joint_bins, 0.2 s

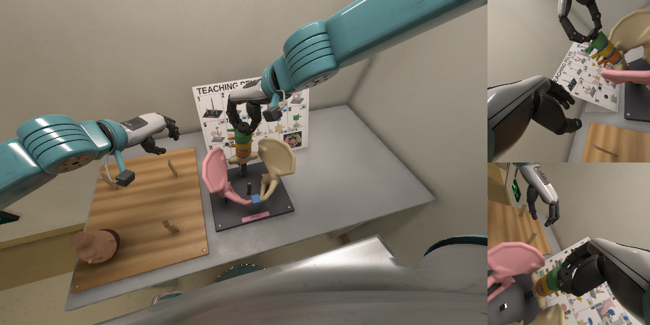R joints 142 35 -138 125 67 -29 69, 464 -104 264, 3 4 -100, 82 57 5, 24, tips 14 27 124, 24 66 125, 6 67 125. L joints 67 49 -65 125 42 -56 29, 499 100 219, 31 -11 -95, -66 69 -29, 32, tips 15 -23 125, 23 -70 126, 7 -70 125. Torso joints 294. Base. Head -15 55. Camera 143 -19 577, 55 -15 -82, -26 -97 0

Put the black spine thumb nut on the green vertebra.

106 126 160 136 111 61 194 25 128 128 128 128 128 128 128 128 128 128 128 128 127 128 129 128 84 128 128 128 128 128 128 128 128 128 129 128 128 128 128 128
